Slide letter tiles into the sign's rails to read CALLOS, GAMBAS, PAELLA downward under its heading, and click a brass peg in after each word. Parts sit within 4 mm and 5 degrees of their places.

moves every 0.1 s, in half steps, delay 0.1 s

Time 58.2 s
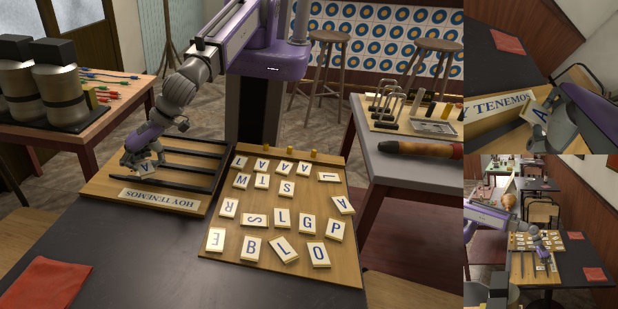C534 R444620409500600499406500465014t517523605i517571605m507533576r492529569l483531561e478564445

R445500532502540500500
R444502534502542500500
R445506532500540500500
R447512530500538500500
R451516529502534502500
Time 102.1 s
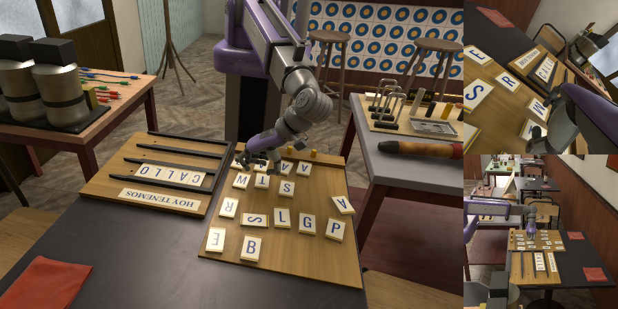C534 R524620406502600499403502525022t517520605i517577605m507536586r491532579l482532570e544564427

R575500491
R548500493502502500500
R525498497
R508498500
hold
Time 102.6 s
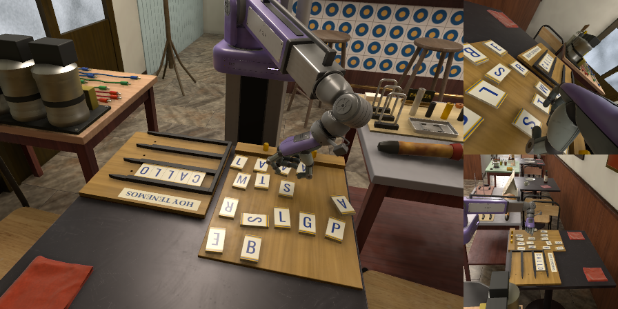C534 R541620404500600500403500526022t517520605i517577605m507536586r491532579l482532570e560565423

hold
hold
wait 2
R496498501
hold
hold
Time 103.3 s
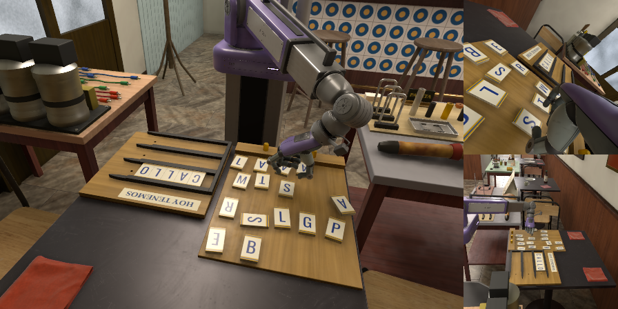C534 R541620404500600500403500526022t517520605i517577605m507536586r491532579l482532570e560565423

hold
R502498500
R505498497 B499498500
R507498493 B498495500
R510498490 B496492500
R513498488 B495490500
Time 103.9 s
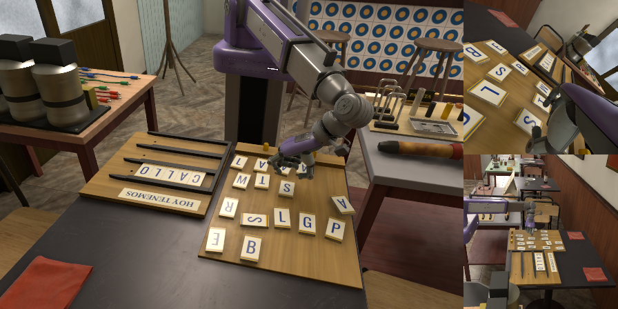C534 R541620403500600500403500526022t517520605i517577605m507536586r491532579l482532570e560565423

R517498485 B494489500
R520498482 B494488500
R520500480 B494487500
R520500480 B494486500
R522498482 B493486500
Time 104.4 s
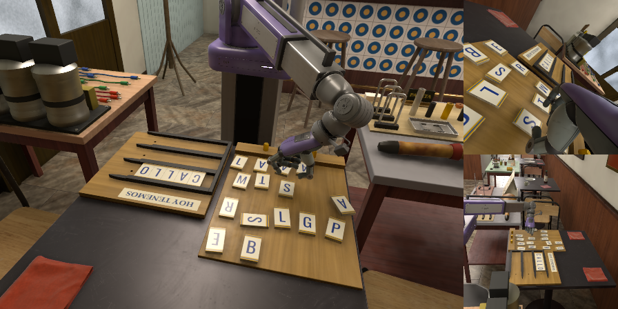C534 R541620404500600500403500526022t517520605i517577605m507536586r491532579l482532570e559565423

R522498484 B493487500
R520498484 B494488500
R515498485 B495490500
R513498486 B496491500
R510498492 B497493500
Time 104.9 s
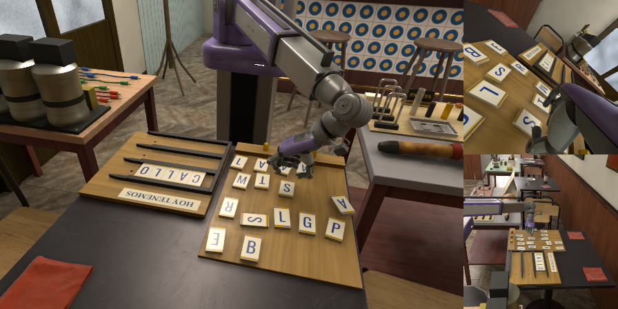C534 R541620404500600500403500526022t517520605i517577605m507536586r491532579l482532570e559565423

R505498495 B498495500
hold
hold
hold
R500512502
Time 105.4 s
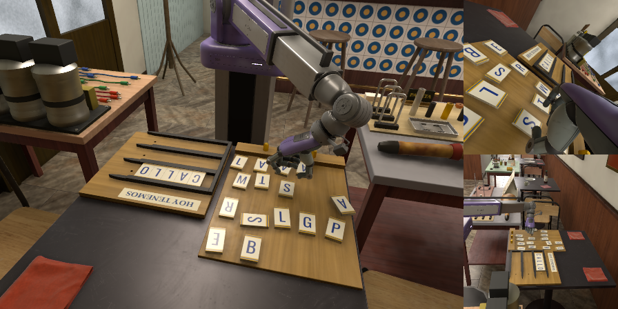C534 R541620404500600500403500526022t517520605i517577605m507536586r491532579l482532570e558565423

R499526504
R501534504
R500530502500498500500
R500518500
hold
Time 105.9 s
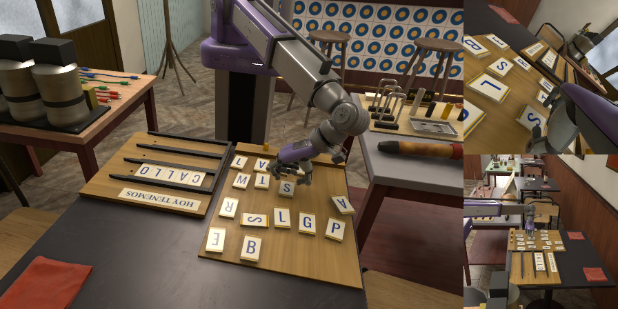C534 R541626404500600500403500525022t517520605i517577605m507536586r491532579l482532570e559570423

hold
hold
R497510504
R497522504500502500500
R498524502
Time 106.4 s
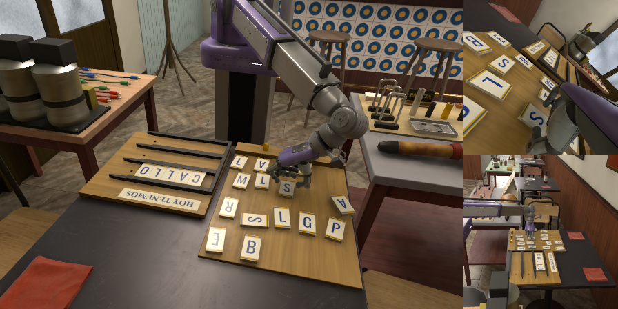C534 R541629404500600500403500525022t517520605i517577605m507536586r491532579l482532570e559572423

R500520500
R500516502
R500510502
R498506502
Rt500502499i500499500
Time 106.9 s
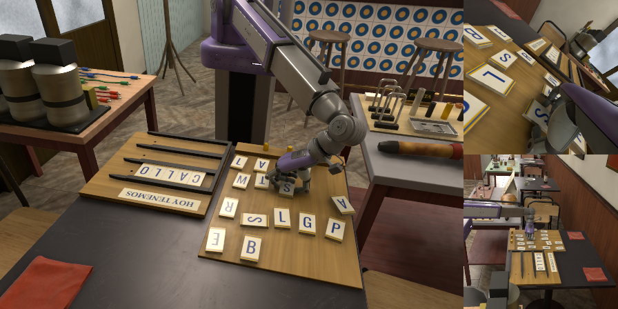C534 R541633404500600500403500526022t517520605i517576605m507536586r491532579l482532570e559576423

R498504502t500505499i500496501
hold
Rt500504499i500496501
Rt500503499i500496500
Rt500499500i500499500
Rt500501500i500497499m500499498r500499496l501500498
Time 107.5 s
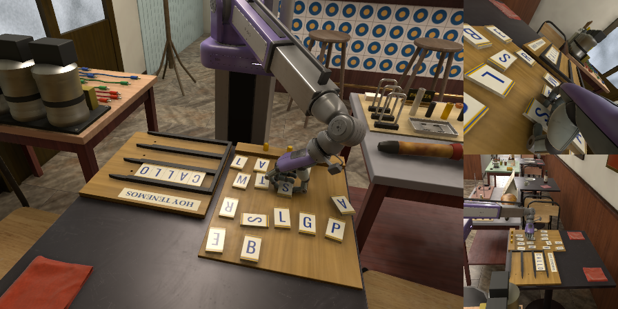C534 R540633404500600500403500526016t517524604i517575605m507536586r491532579l482532570e559576423

Rm500498496l501499496
R502502500i500496500m500498496r500499496
Rm500498496r500499496l501499496
R500500502m500498496r500499496l501499497
Rt500502499m500499496r500499496l501500497
